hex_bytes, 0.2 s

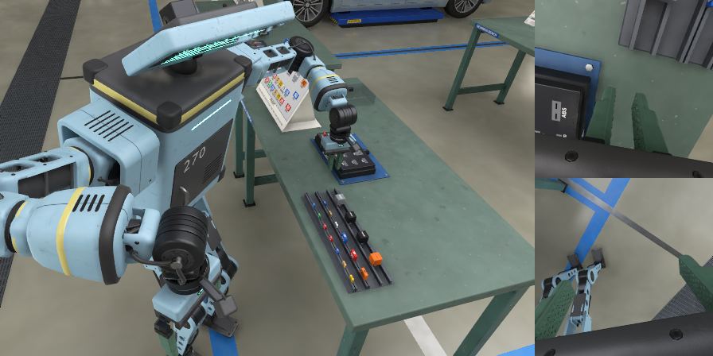R -102 620 361, 0 100 0, -47 0 -88, 110. L 275 859 1121, 0 100 0, -96 0 -27, 19. Base. Camera 952, 2 64 77, 100 -4 0

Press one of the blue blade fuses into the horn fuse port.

8008008008008008000009DD92582D8077FE81BD39800800800
